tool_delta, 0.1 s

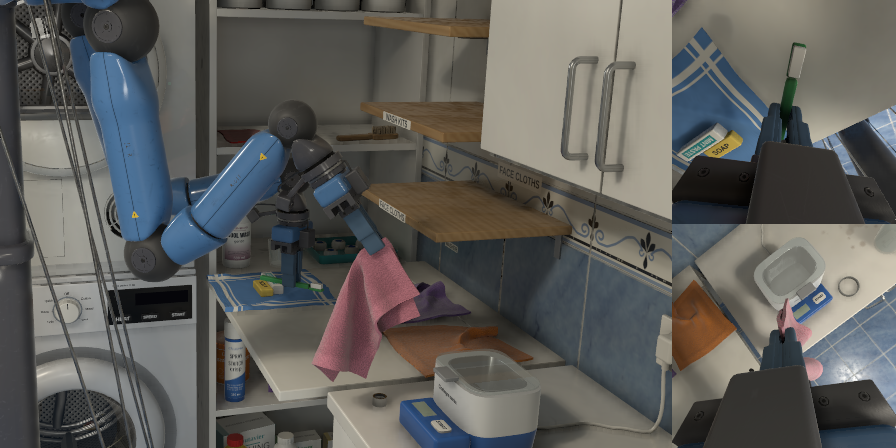R 73 384 1373, 59 80 -10, -16 0 -99, 4. L -73 599 1838, 0 100 0, -45 0 -89, 11. Base. Camera 677, 1 25 97, 100 -3 0

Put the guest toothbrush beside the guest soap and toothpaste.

R500500500500500500498 L481482500501499513497 B500500500
